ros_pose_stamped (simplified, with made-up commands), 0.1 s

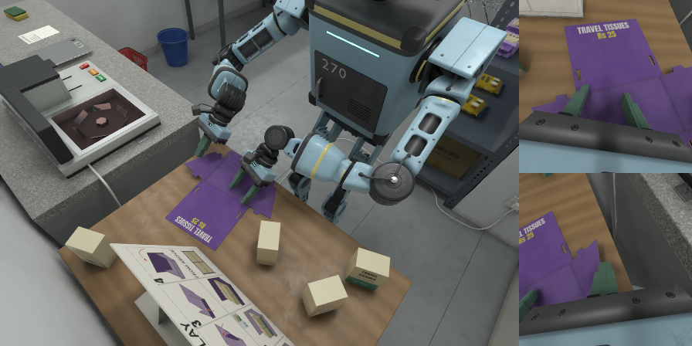R 537 -212 920, 63 -7 -77, -10 -100 1, 0. L 538 -17 900, 66 -10 -74, -21 -98 -6, 59. Base. Camera 863 370 1644, -45 -42 -79, -72 70 3
right_pose: {position: {x: 0.5373, y: -0.2115, z: 0.9202}, orientation: {x: 0.940, y: -0.045, z: 0.339, w: 0.021}}
right_gripper: {position: 0.0000}
left_pose: {position: {x: 0.5384, y: -0.0175, z: 0.8998}, orientation: {x: 0.928, y: -0.108, z: 0.357, w: 0.011}}
left_gripper: {position: 0.0588}
base: {forward: 0.0000, left: 0.0000, turn_left: 0.000}

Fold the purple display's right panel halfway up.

right_pose: {position: {x: 0.5379, y: -0.1988, z: 0.9321}, orientation: {x: 0.940, y: -0.018, z: 0.341, w: 0.008}}
left_pose: {position: {x: 0.5384, y: -0.0176, z: 0.8899}, orientation: {x: 0.930, y: -0.113, z: 0.350, w: 0.003}}
left_gripper: {position: 0.0597}
base: {forward: 0.0000, left: 0.0002, turn_left: 0.000}
